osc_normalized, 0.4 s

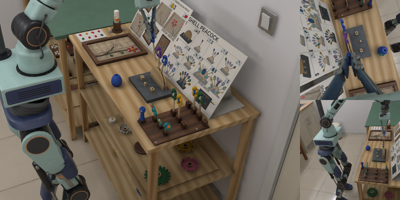R 553 87 225, 1 -34 -94, -100 1 -1, 8. Base. Camera -171 -1305 1066, 37 70 -61, 89 -45 2

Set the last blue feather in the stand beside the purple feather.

[-0.002, -0.042, -0.124, -0.018, 0.009, 0.000, 1.00, 0.000, 0.000, 0.000]
